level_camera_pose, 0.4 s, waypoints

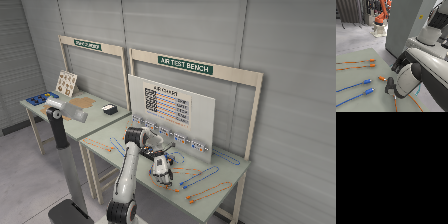R 0 1140 1157, 38 92 -12, -13 -7 -99, 14, tips 24 42 155, 25 92 157, 9 62 105, -14 57 94, -30 55 85. Base. Camera 2063, -1 46 89, 100 2 0
R500785539538592488487493401014t500500500i500500500m500500500r500500500l500500500 B500500500

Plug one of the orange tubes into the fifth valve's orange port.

R501796538536593493481500402014l500501500
